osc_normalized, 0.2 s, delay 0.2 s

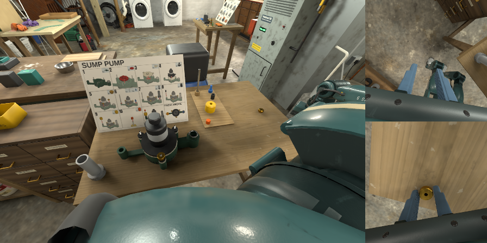R 169 -675 22, -1 0 -100, 98 20 -1, 29. L 339 391 265, 0 0 -100, 29 -96 0, 36. Base. Head -31 47. Camera 98 -41 486, 59 -35 -73, -51 -86 0

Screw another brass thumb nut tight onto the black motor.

[0.000, 0.000, 0.023, 0.000, 0.000, 0.000, 0.99, 0.000, 0.000, 0.000, 0.000, 0.000, 0.000, 0.34, 0.000, 0.000, 0.000, 0.000, 0.000]
